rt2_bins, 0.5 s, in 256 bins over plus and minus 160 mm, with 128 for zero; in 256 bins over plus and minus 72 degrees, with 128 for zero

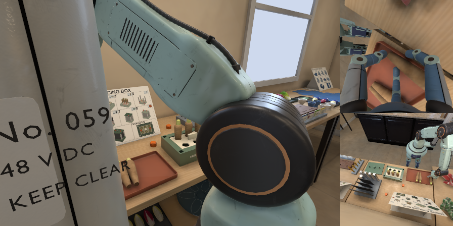R 357 213 29, -31 1 -95, 95 -6 -31, 47, tips 0 -32 147, 28 16 147, -27 16 147. Base. Camera -134 198 449, 80 -50 -34, -53 -84 0

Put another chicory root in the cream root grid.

0 177 128 128 129 151 128 171 128 128 128 128 128 128 128 128 128 128 128 128
